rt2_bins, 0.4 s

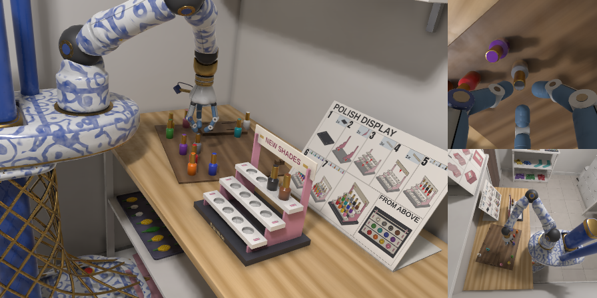R 425 -33 102, 0 0 -100, 98 20 0, 25, tips 0 -21 147, 18 11 146, -18 11 146. Base. Camera -201 -1143 626, 50 76 -42, 86 -51 10

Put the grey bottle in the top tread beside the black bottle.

0 123 129 116 128 128 128 209 128 128 128 128 128 128 128 128 128 128 128 128
